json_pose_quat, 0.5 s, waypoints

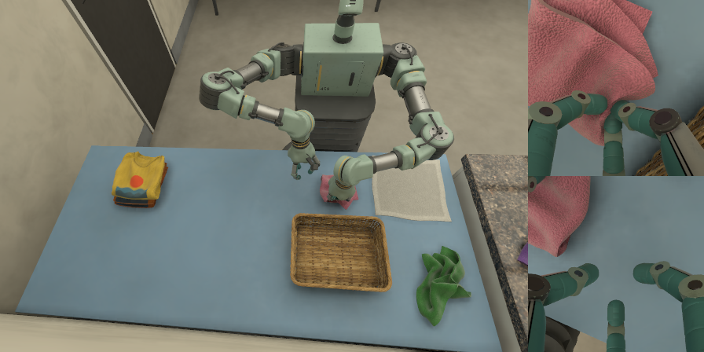R 427 -117 914, 14 9 -99, 3 -100 -9, 38, tips 0 -27 146, 23 14 147, -24 14 147. L 499 18 856, -10 0 -100, 48 88 -4, 2, tips 0 2 146, 14 -9 144, -4 -6 148. Base. Camera 974 -146 1835, -49 -11 -87, -10 99 -7
{"right": {"position": [0.427, -0.117, 0.914], "rotation": [0.046, -0.996, -0.010, -0.070], "gripper": 0.038, "thumb": [0.000, -0.027, 0.146], "index": [0.023, 0.014, 0.147], "middle": [-0.024, 0.014, 0.147]}, "left": {"position": [0.499, 0.018, 0.856], "rotation": [0.048, -0.248, -0.968, 0.011], "gripper": 0.002, "thumb": [0.000, 0.002, 0.146], "index": [0.014, -0.009, 0.144], "middle": [-0.004, -0.006, 0.148]}, "base": [0.000, 0.000, 0.000]}

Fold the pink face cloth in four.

{"right": {"position": [0.428, -0.117, 0.913], "index": [0.024, 0.014, 0.147]}, "left": {"position": [0.466, 0.018, 0.868], "rotation": [0.068, -0.248, -0.966, 0.014], "gripper": 0.042, "thumb": [0.000, -0.028, 0.122], "index": [-0.018, 0.010, 0.117], "middle": [0.034, 0.019, 0.107]}}
